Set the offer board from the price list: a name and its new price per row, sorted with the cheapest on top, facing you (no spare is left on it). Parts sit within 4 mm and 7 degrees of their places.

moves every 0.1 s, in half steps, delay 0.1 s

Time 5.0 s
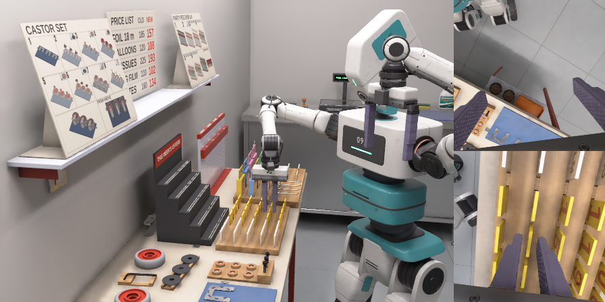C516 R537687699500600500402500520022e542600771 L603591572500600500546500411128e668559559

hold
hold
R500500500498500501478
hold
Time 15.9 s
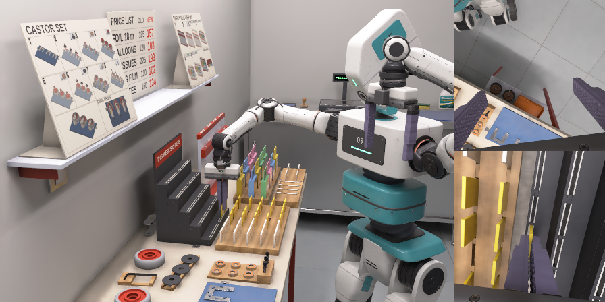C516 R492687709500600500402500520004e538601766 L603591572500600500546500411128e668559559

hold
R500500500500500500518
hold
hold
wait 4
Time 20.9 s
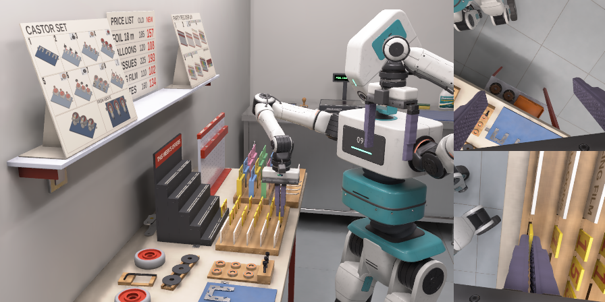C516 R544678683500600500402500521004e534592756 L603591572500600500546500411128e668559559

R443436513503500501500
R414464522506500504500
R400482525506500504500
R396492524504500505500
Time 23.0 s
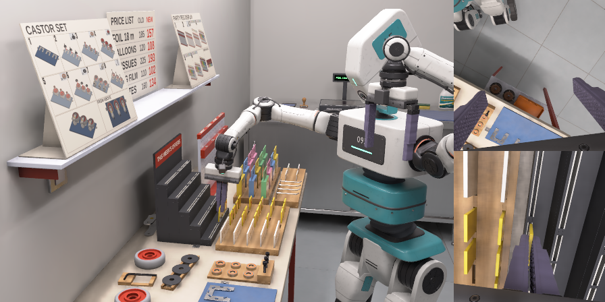C516 R491684697492599507403491521004e532598755 L603591572500600500546500411128e668559559

R501510497493498492500
R497514503489500489500
R495514504489500487500
R497510503493500492500
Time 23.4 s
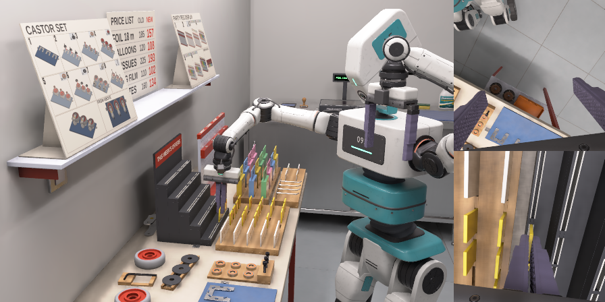C516 R490686698498600502402498520004e533600756 L603591572500600500546500411128e668559559

R499506503
R500504500
R500502500
hold
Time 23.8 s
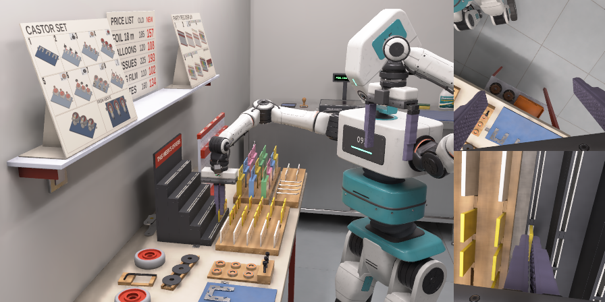C516 R490687698500600500402500520004e533601756 L603591572500600500546500411128e668559559

hold
R500500500500500500518
hold
hold
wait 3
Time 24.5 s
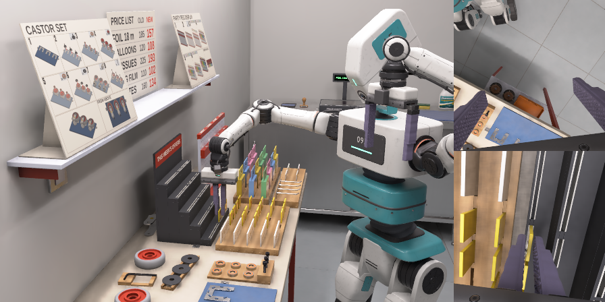C516 R490687698500600500402500520022e533601756 L603591572500600500546500411128e668559559

hold
hold
hold
hold
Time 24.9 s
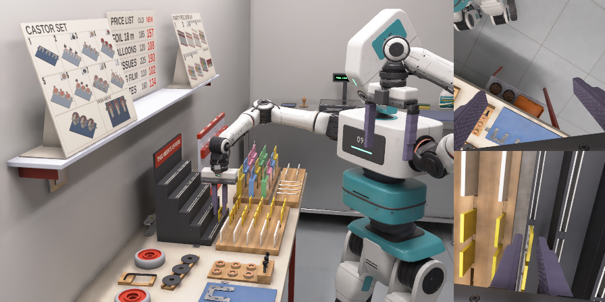C516 R490687698500600500402500520022e533601756 L603591572500600500546500411128e668559559

hold
R498482501
R498466501
R500460500e505478502
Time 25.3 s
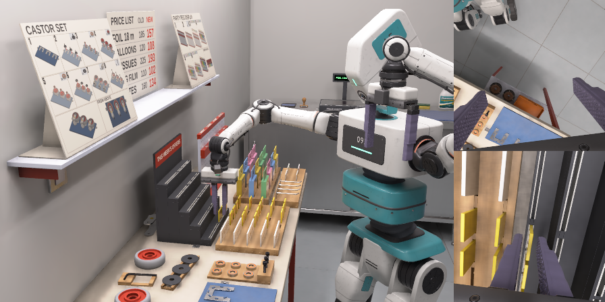C516 R489685698500600500402500520022e533600757 L603591572500600500546500411128e668559559

R503466497e504480500
R513472482
R527480464
R535486444
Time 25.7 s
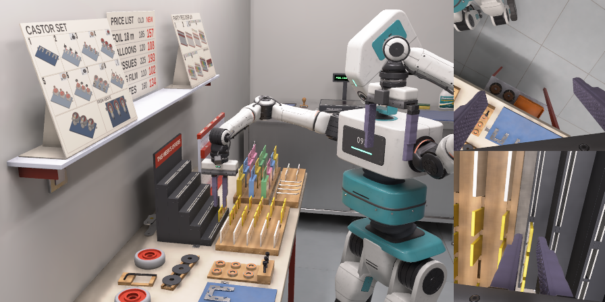C516 R491678695500600500402500520022e533596756 L603591572500600500546500411128e668559559

R536492426
R536500418
R536506418
R534510421
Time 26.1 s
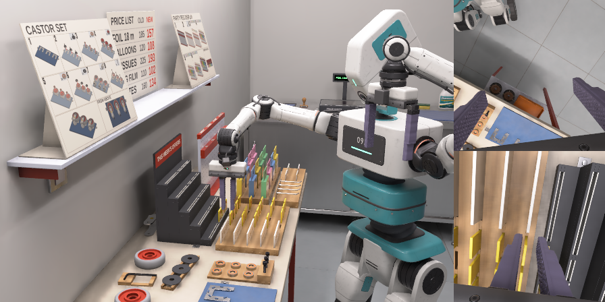C516 R499677679500600501402500520022e529595744 L603591572500600500546500411128e668559559

R531512429e489496447
R522514445e492498456
R514514463e495502470
R508510482e498504490
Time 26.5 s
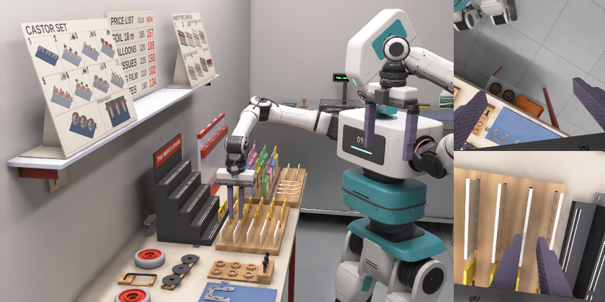C516 R505680665500600501402500520022e527595734 L603591572500600500546500411128e668559559

hold
hold
hold
R500518500
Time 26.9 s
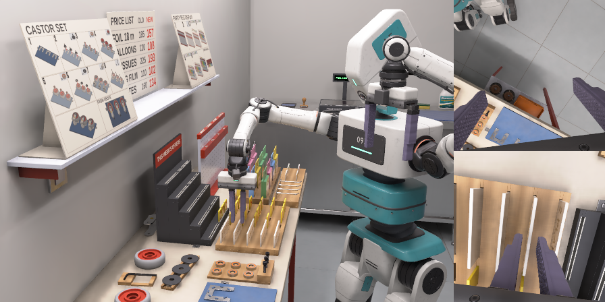C516 R506680664500600500402500520022e527595734 L603591572500600500546500411128e668559559

R500534500
R500536500
R499528498498500501500
R500516500
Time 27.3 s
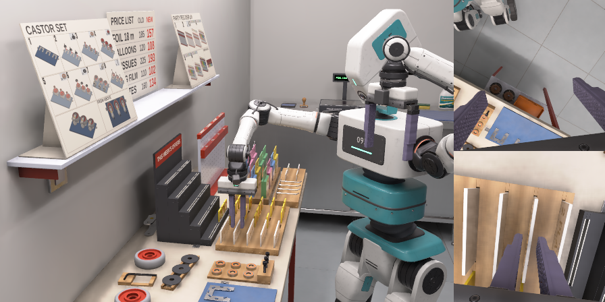C516 R506687664500600500402500520022e526598733 L603591572500600500546500411128e668559559

hold
R500500500
R500500500500500500478
hold
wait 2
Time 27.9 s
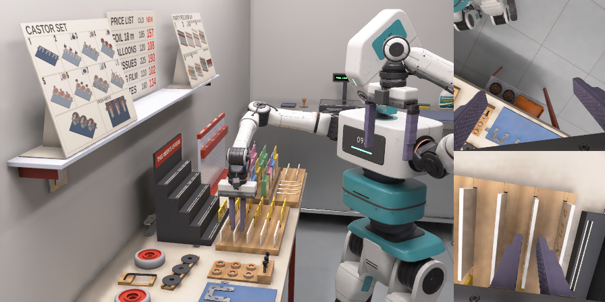C516 R506688664500600500402500520022e526599733 L603591572500600500546500411128e668559559

hold
hold
hold
hold
R500480500
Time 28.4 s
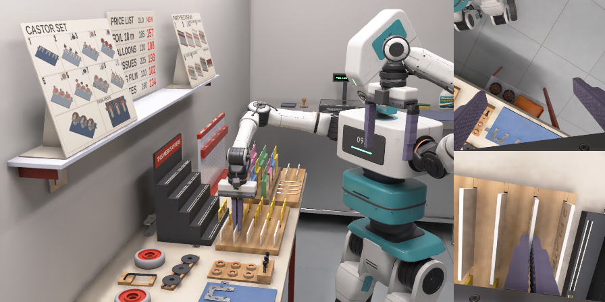C516 R506688664500600500402500520004e526599733 L603591572500600500546500411128e668559559

R498458501
R494436500
R488426502501500502500e508464504
R469430514504500505500e508462499
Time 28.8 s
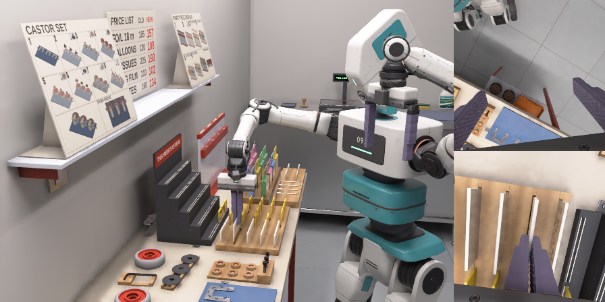C516 R505677664500600500402500520004e528593735 L603591572500600500546500411128e668559559

R448448526507500506500e507476502
R434480535507500508500
R430514537505500509500
R442544528505500507500
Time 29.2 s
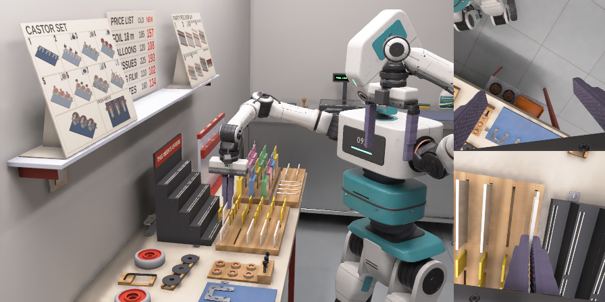C516 R493669670495600504402494520004e528591735 L603591572500600500546500411128e668559559

R460560517
R476554511
R490540508
R497520503
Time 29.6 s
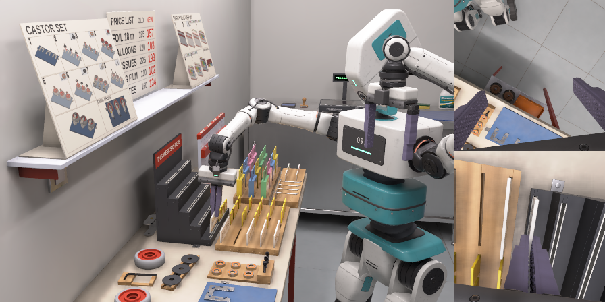C516 R485680674493600505402492520004e527597734 L603591572500600500546500411128e668559559

hold
R500500500
R500500500
R500502500
R500508500
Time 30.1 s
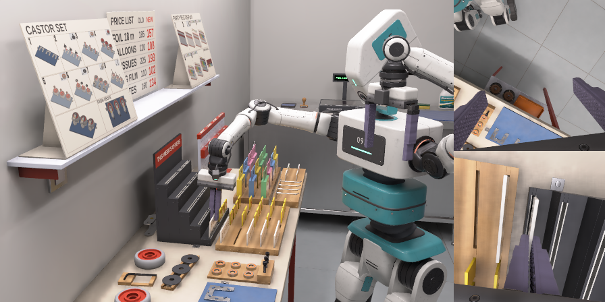C516 R485682674492600505402492520004e527597734 L603591572500600500546500411128e668559559

R502514499
R507512495
R509508490500498500500
R504508494499498496500
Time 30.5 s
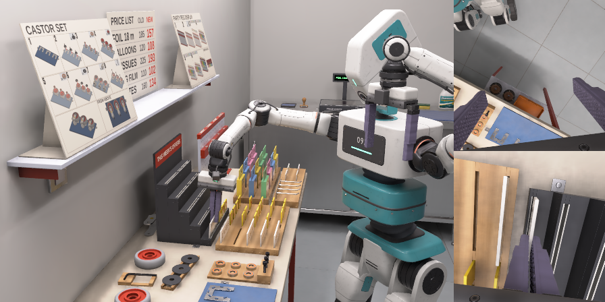C516 R486684674492600505402491520004e527598734 L603591572500600500546500411128e668559559

R501510497493498492500
R498512501491500488500
R495510504491500488500
R497508503495500491500
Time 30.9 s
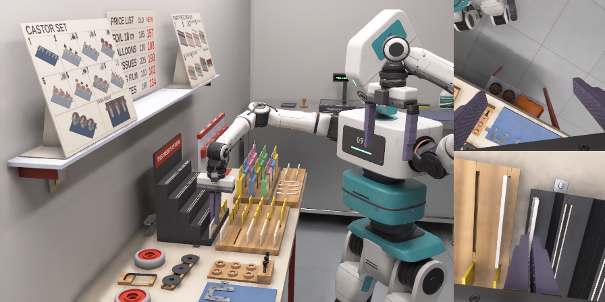C516 R485686674498600501402497520004e526601735 L603591572500600500546500411128e668559559

R498508501
hold
hold
hold
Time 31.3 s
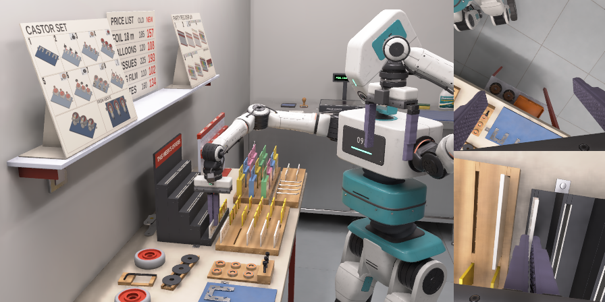C516 R485687674500600500402500520004e526602734 L603591572500600500546500411128e668559559

R500500500500500500518
hold
hold
hold
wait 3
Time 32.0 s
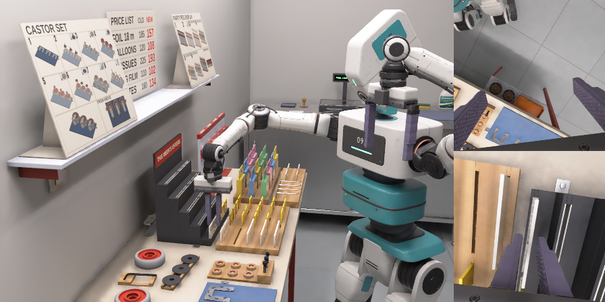C516 R485687674500600500402500520022e526602734 L603591572500600500546500411128e668559559

hold
hold
R498482501
R498466501
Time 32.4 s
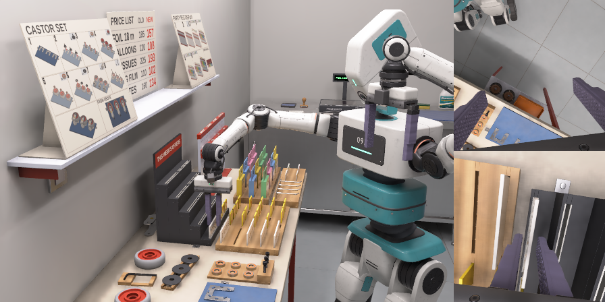C516 R485686674500600500402500520022e526601734 L603591572500600500546500411128e668559559

R500462500
R503466503
R524472512
R547478523502500499500e510476539
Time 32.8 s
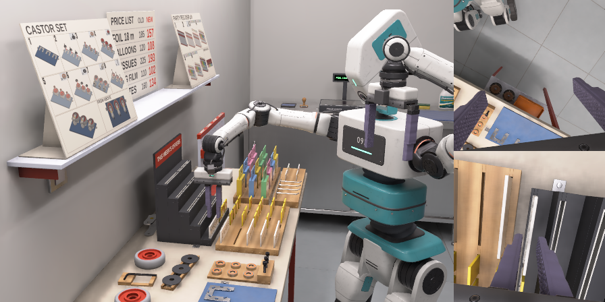C516 R487678675500600500402500520022e527598738 L603591572500600500546500411128e668559559

R566486539506500498500
R577492552509500496500
R584496558510500498500
R582498559512500498500
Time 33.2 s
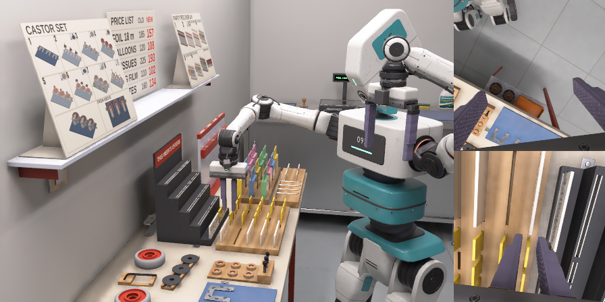C516 R503676686500600505402499520022e531594750 L603591572500600500546500411128e668559559

R583500561513502495500
R583502561513502495500e522496547
R583504561511500496500e524498547
R583506561511500496500e524506547
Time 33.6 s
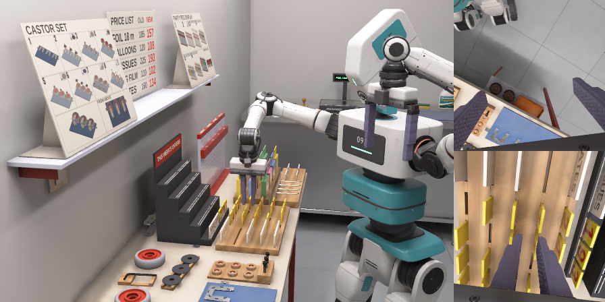C516 R521676699502599513402499520022e537594761 L603591572500600500546500411128e668559559

R578510560511500496500e524508540
R572512556509500496500
R559512542
R541512529503500497500
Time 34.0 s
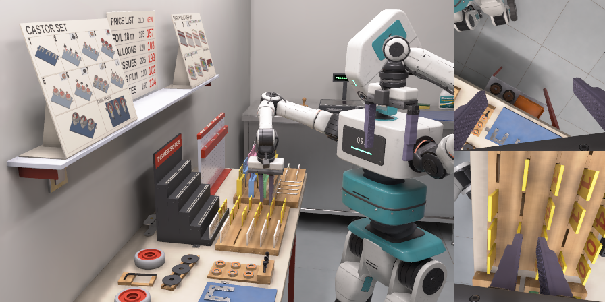C516 R537679710503598519402499520022e542597771 L603591572500600500546500411128e668559559

R522508518503500497500
hold
hold
hold
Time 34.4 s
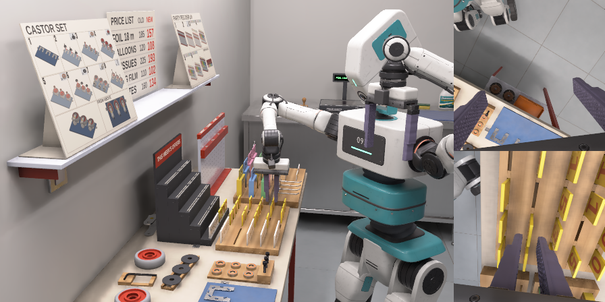C516 R539680712504598520402500520022e543598772 L603591572500600500546500411128e668559559

R500520500
R500538500
R499538498
R499530498
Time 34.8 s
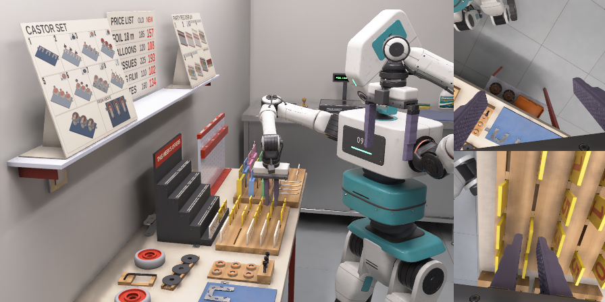C516 R539686712505598520402500520022e542599771 L603591572500600500546500411128e668559559

R500518500
hold
hold
R500498500500500500478
hold
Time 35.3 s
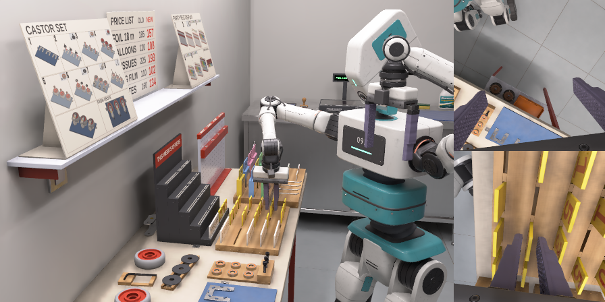C516 R539688712504598520402500520022e541600771 L603591572500600500546500411128e668559559

R500500500
hold
hold
hold
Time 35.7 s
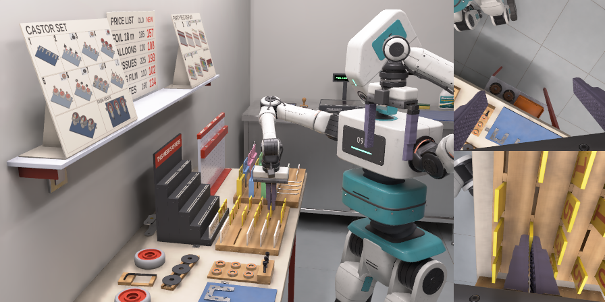C516 R539688712504598520402500520004e541600771 L603591572500600500546500411128e668559559

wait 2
R500480500
R498456501
R494434502
R484422504503500501500
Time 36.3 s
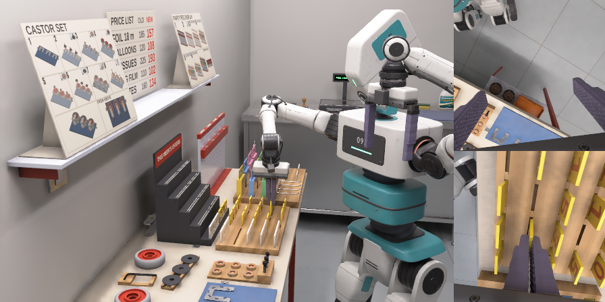C516 R539679713504598520402500520004e543598773 L603591572500600500546500411128e668559559

R455432506
R429452510505500502500
R413470513506502504500
R405484514505500507500
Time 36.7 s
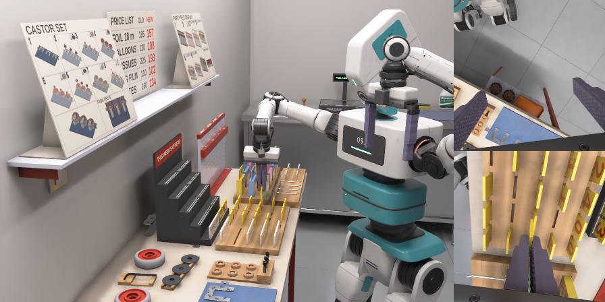C516 R522667715503597523402498521004e543595772 L603591572500600500546500411128e668559559

R403490515505500507500e489486483
R403494515505500507500
R403496515505500507500
R404498517505500507500
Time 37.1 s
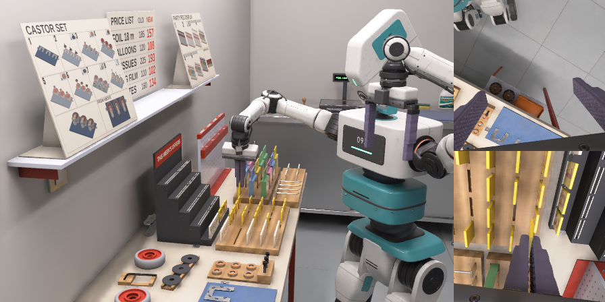C516 R501666719499597526402494521004e540593766 L603591572500600500546500411128e668559559

R410502517
R420512519501498504500
R444522517
R468528512
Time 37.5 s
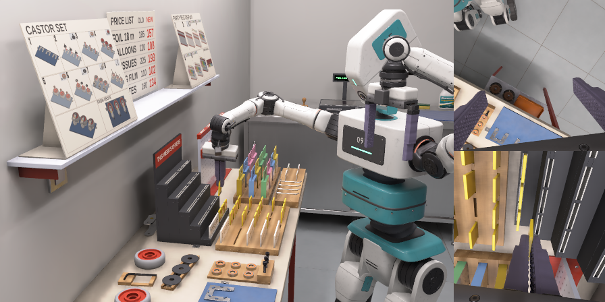C516 R487668722498596527402493521004e536594761 L603591572500600500546500411128e668559559

R485518506
R496506501
hold
hold
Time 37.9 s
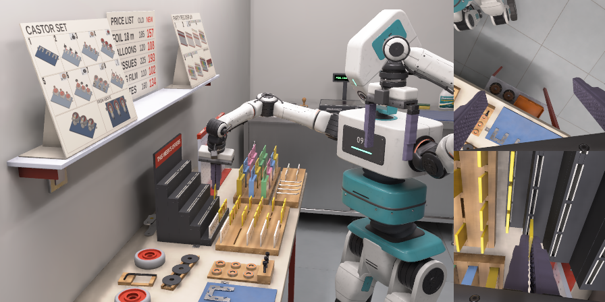C516 R486670723497596527402492520004e536595761 L603591572500600500546500411128e668559559

R501508502
R503516501
R504512494
R507506489498500501500
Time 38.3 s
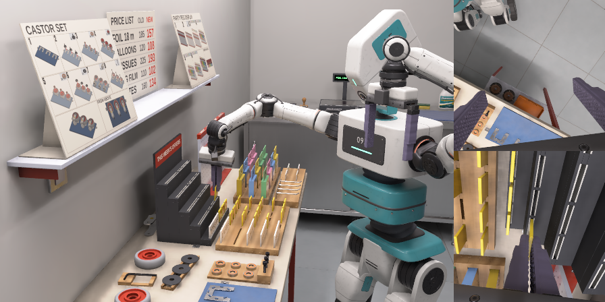C516 R486672722497596527402491520004e536596761 L603591572500600500546500411128e668559559

R506506493495500498500
R501508497491500493500
R497512503489500487500
R495514504489500487500
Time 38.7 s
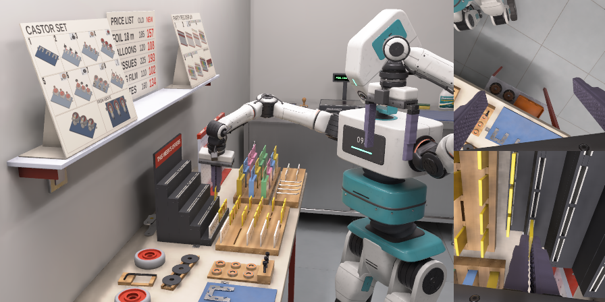C516 R485673723501597523402496520004e536597761 L603591572500600500546500411128e668559559

R497510503493500492500
R499508503
hold
hold
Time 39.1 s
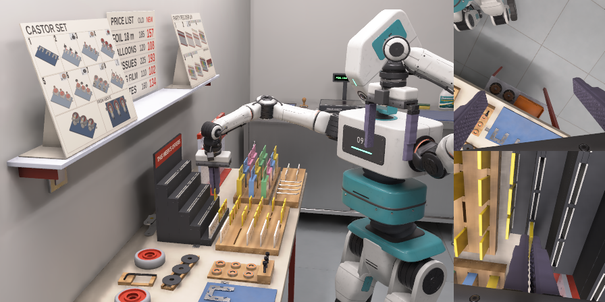C516 R485675723504598520402500520004e536598761 L603591572500600500546500411128e668559559

hold
R500500500500500500518
hold
hold
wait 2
